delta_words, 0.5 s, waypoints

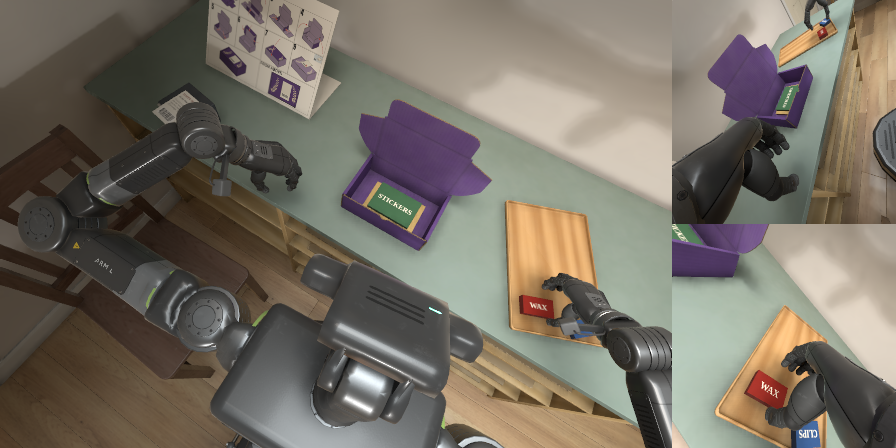R 533 730 132, 0 100 0, 19 0 98, 66, tips 15 7 124, 21 88 125, 4 89 125, -12 89 122, -28 94 108. L -100 638 371, 0 100 0, -97 0 -22, 39, tips 15 -20 124, 21 -74 126, 4 -73 125, -12 -74 121, -27 -77 109. Base. Camera 1602, 5 91 40, 100 -5 0

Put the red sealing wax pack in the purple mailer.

R left 2 down 55 close 1t500499500i500499500m500498500r500498500l500496501 L right 0t500499500i500500500m500500500r500500500l500500500
